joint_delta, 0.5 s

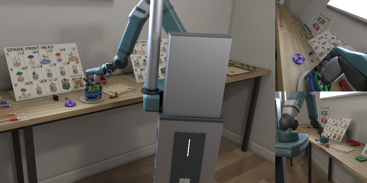R joints -73 26 134 -36 0, 193 499 90, 10 33 -94, 27 90 35, 0, tips 21 44 80, 17 50 125, 6 43 74. Torso joints 610. Base. Camera -1191 221 558, 94 1 -33, 2 -100 4

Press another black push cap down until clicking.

R502474497542497500t500500500i501494498m500500500 T499 B500500500
